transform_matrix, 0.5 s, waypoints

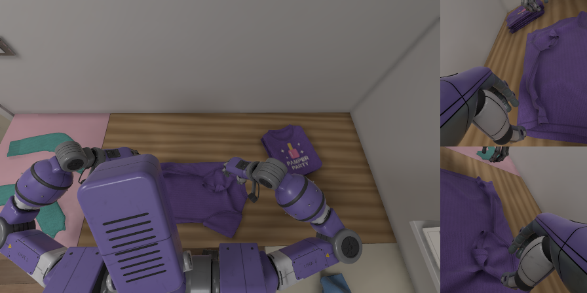R 412 -197 127, 0 0 -100, 64 77 0, 33, tips 15 23 125, 21 71 125, 4 71 125, -13 72 122. L 451 193 122, 0 0 -100, -50 86 0, 33, tips 15 -23 124, 21 -71 126, 4 -71 126, -13 -71 122. Base. Camera 144 -121 903, 46 -3 -89, -1 -100 3
right matrix: -0.769 0.639 -0.003 0.412 0.639 0.769 0.000 -0.197 0.002 -0.002 -1.000 0.127; gripper: 0.033; thumb: 0.015 0.023 0.125; index: 0.021 0.071 0.125; middle: 0.004 0.071 0.125; ring: -0.013 0.072 0.122
left matrix: -0.864 -0.504 0.001 0.451 -0.504 0.864 -0.003 0.193 0.000 -0.003 -1.000 0.122; gripper: 0.033; thumb: 0.015 -0.023 0.124; index: 0.021 -0.071 0.126; middle: 0.004 -0.071 0.126; ring: -0.013 -0.071 0.122
base: 0.000 0.000 0.000

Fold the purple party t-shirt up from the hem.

right matrix: -0.770 0.638 -0.002 0.411 0.638 0.770 0.000 -0.197 0.002 -0.001 -1.000 0.127; index: 0.021 0.070 0.125
left matrix: -0.864 -0.504 0.002 0.451 -0.504 0.864 -0.002 0.193 0.000 -0.003 -1.000 0.122
base: -0.083 0.011 0.003
